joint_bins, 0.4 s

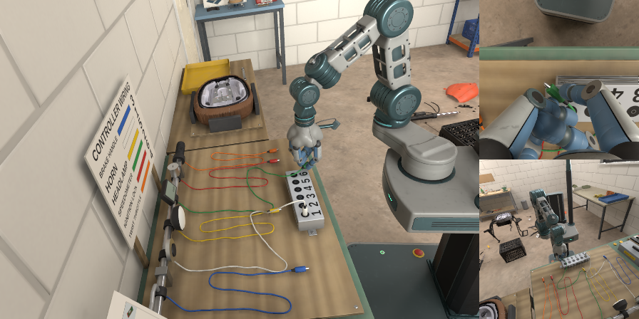R joints 61 -83 6 126 0 48 -34, 420 -38 72, 0 -1 -100, 57 82 0, 0, tips 0 18 133, 13 0 159, 0 -20 97, -14 0 159. Torso joints 541. Base. Camera 439 866 790, 17 -78 -60, -98 -12 -12

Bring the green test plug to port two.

142 112 139 118 128 127 129 0 128 128 128 128 128 128 128 128 128 128 128 128 127 128 128 128
